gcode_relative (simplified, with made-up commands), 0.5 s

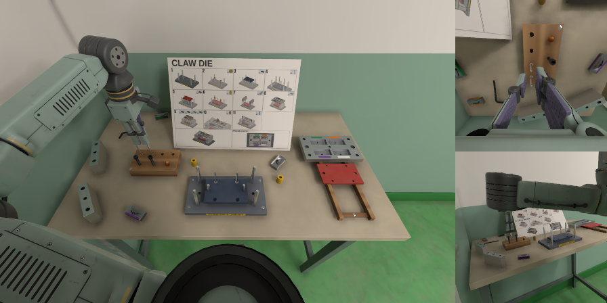R 669 264 114, 0 0 -100, -100 0 0, 17. Base. Head 0 49. Camera 234 0 545, 66 0 -76, 0 -100 0

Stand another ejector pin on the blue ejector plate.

G91 G1 X-0.9 Y-0.3 Z-31.0 A-0.4 B0.0 C-0.5 S17.0
